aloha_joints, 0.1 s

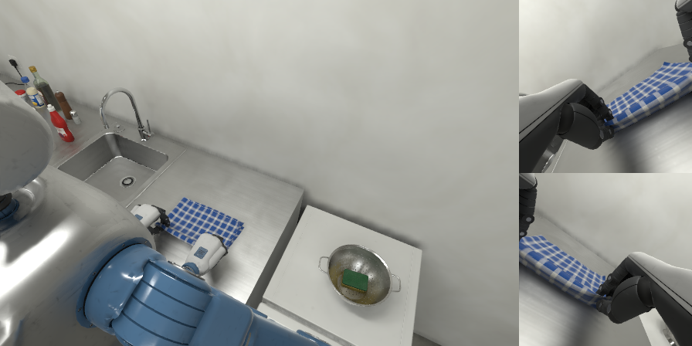R joints 20 36 -91 125 -46 -89 92, 441 -48 107, 47 1 -88, 88 0 47, 0, tips 21 51 176, 34 70 178, 6 71 177, -15 61 79, -31 59 72. L joints 28 57 -100 130 -45 -81 106, 442 203 105, 46 -1 -89, -89 0 -46, 0, tips 20 -52 176, 34 -72 177, 7 -72 179, -14 -61 79, -31 -59 72. Torso joints 637. Camera -10 -437 1149, 63 29 -72, 45 -89 3
[0.488, 0.991, -1.744, 2.272, -0.792, -1.422, 1.853, 0.00, 0.020, -0.052, 0.176, 0.034, -0.072, 0.177, 0.007, -0.072, 0.179, -0.014, -0.061, 0.079, -0.031, -0.059, 0.072, 0.343, 0.635, -1.585, 2.184, -0.801, -1.559, 1.602, 0.00, 0.021, 0.051, 0.176, 0.034, 0.070, 0.178, 0.006, 0.071, 0.177, -0.015, 0.061, 0.079, -0.031, 0.059, 0.072, 0.637]

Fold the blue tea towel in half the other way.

[0.476, 0.987, -1.748, 2.262, -0.813, -1.429, 1.858, 0.00, 0.025, -0.086, 0.163, 0.029, -0.060, 0.172, 0.007, -0.056, 0.169, -0.014, -0.062, 0.079, -0.030, -0.059, 0.072, 0.333, 0.636, -1.592, 2.173, -0.825, -1.557, 1.613, 0.00, 0.025, 0.084, 0.163, 0.028, 0.053, 0.170, 0.007, 0.057, 0.169, -0.015, 0.061, 0.079, -0.030, 0.059, 0.073, 0.637]
